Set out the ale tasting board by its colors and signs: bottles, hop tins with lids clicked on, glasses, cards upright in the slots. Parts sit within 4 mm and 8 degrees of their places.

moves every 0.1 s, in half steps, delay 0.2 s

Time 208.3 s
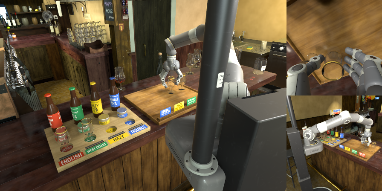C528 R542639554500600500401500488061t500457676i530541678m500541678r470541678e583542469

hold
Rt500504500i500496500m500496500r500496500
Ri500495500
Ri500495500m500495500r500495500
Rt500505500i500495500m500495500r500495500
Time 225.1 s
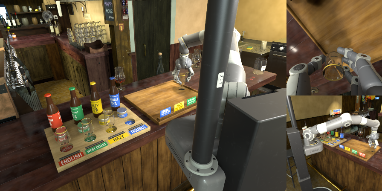C528 R565639567500600510400500501050t500462676i530517678m500535678r470517678e591546468

R462478452500492500500
R447486433500488500500
R434494422500486500500
R432498416500486500500e510456471
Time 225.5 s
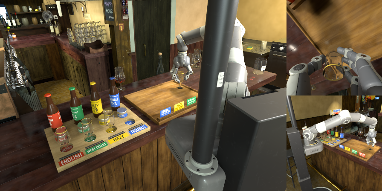C528 R559633560500599510400500496050t500462676i530516678m500535678r470517678e594540465

R432496416497484501500e508464475
R432496416497484501500e501464476
R432496418500486500500e496464478
R431498416500486500500
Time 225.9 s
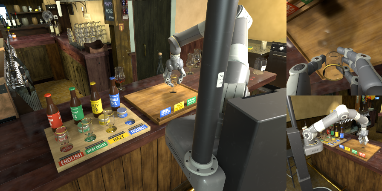C528 R544632541499599510401500484050t500462676i530516678m500535678r470517678e596529458

R432498416497486501500
R432496418497484501500
R432496418497484501500
R431498416499486502500e483480489
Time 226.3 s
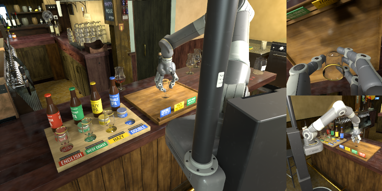C528 R528632523498599510404500473050t500462676i530516678m500535678r470517678e593521453

R432498416500486500500e482484491
R434496417498486499500
R432496418497486501500
R430498417499484502500
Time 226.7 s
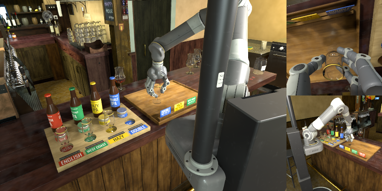C528 R513632504497599510407501462050t500462676i530516678m500535678r470517678e589516450

R432498418499484502500
R434496417500486500500e464492500
R434496417500486500500
R432496416497484501500
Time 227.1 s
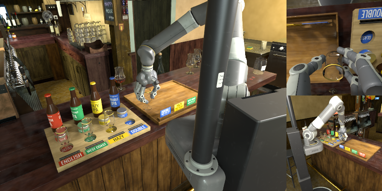C528 R498631486495599509412500452050t500462676i530516678m500535678r470517678e581512449

R432498418497484501500
R435498425499486502500
R445500432500488500500
R464510452500492500500e468508511
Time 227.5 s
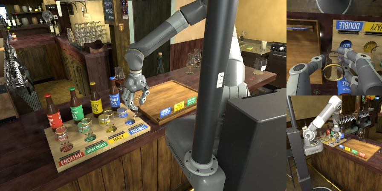C528 R482631467494599508419500442050t500462676i530516678m500535678r470517678e571510449

R480518477499496502500e481514515
R494514495
hold
R501498498
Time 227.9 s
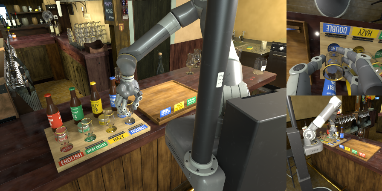C528 R475633458494599508422500438050t500462676i530516678m500535678r470517678e563511450

hold
hold
hold
hold
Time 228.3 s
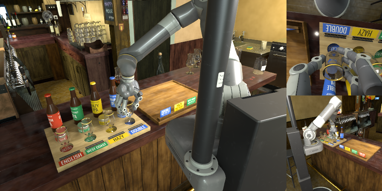C528 R475633458493599508422500438050t500462676i530516678m500535678r470517678e563511451

R501500503
R500502504498500499500
R501510503
R500518500
R501520498
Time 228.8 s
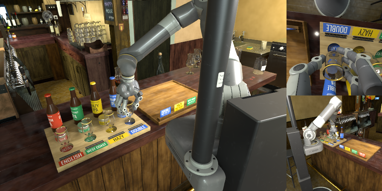C528 R475634459494600507422500438050t500462676i530516678m500535678r470517678e563512451

R501518498
hold
R500502500
hold
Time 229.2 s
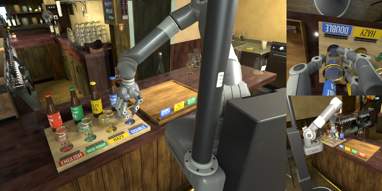C528 R475638459494600507422500438050t500462676i530516678m500535678r470517678e561513453

hold
hold
hold
R502500501
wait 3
Rt500505499i500497499m500497500r500497499
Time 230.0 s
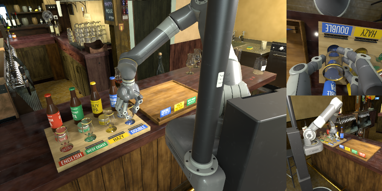C528 R475638459494600507422499438050t500462676i530516678m500535678r470517678e561514453

Rt500501500i500499500m500499500r500499500
Rt500498500i500502500m500502500r500502500
Rt500497500i500503500m500503500r500503500
Rt500496500i500504500m500504500r500504500
Rt500492500i500513500m500508500r500513500
Rt500490500i500525500m500510500r500522500
Rt500494500i500521500m500506500r500521500
Rt500499500i500514500m500501500
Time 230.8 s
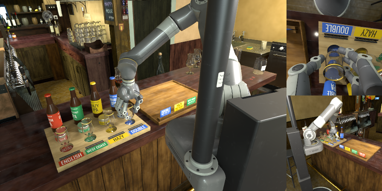C528 R475638459494600507422500438059t500457676i530521678m500539678r470522678e561514453

Rt500503500m500498500
R500488500
R500468500
R500442500
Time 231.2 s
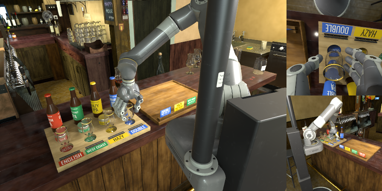C528 R475638459494600507422499438069t500452676i530542678m500545678r470542678e561514453

R500416500e528468467
R518410500501504498500e541464458
R545424500501514498500
R570448499500522500500
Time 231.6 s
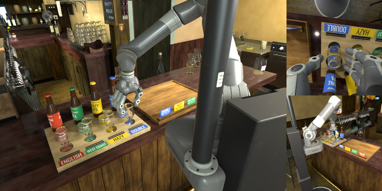C528 R475626459493600507422499438066t500454676i530542678m500544678r470543678e565508447

R588472500498526499500
R588490500498524499500
R567496500498520499500
R540498500498514499500e528494480
